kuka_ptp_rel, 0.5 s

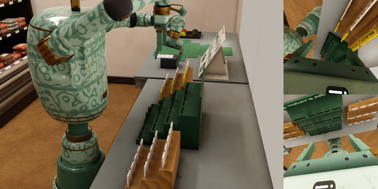R joints 127 14 -98 90 -94 111 -142, 411 -20 423, 0 0 -100, 0 -100 0, 110. L joints 70 74 -66 99 -108 115 -90, 381 364 232, -22 -40 -89, 94 16 -30, 110. Torso joints 415. Base. Camera 610 -1361 778, -19 90 -39, 98 20 -1

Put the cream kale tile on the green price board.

R: PTP_REL {A1 -0.50, A2 0.07, A3 -0.08, A4 0.36, A5 -0.16, A6 -0.47, A7 0.44}
L: PTP_REL {A1 11.79, A2 0.65, A3 -13.65, A4 0.25, A5 -11.78, A6 -4.81, A7 -6.43}
SET_torso({t1 3.7})
